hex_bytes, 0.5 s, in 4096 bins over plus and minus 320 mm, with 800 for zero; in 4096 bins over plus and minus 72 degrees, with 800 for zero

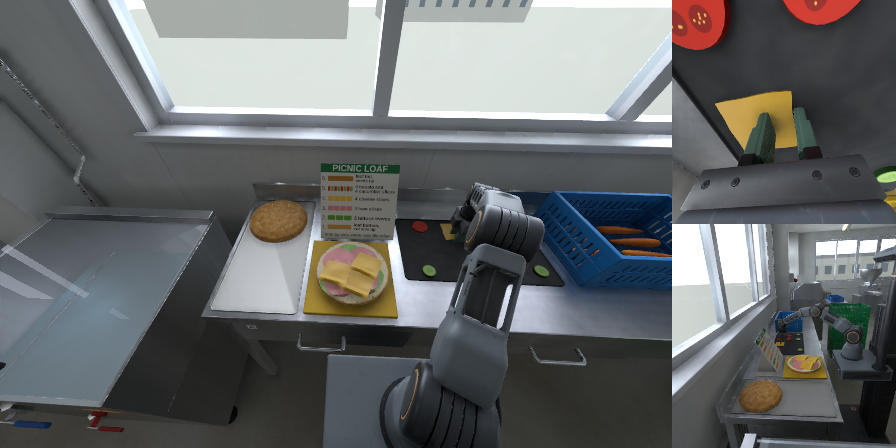R 454 630 555, 1 100 3, -4 3 -100, 26. Base. Camera 648, 0 72 70, 100 0 0

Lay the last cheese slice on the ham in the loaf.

8017D78058097FF7FEF26800800800
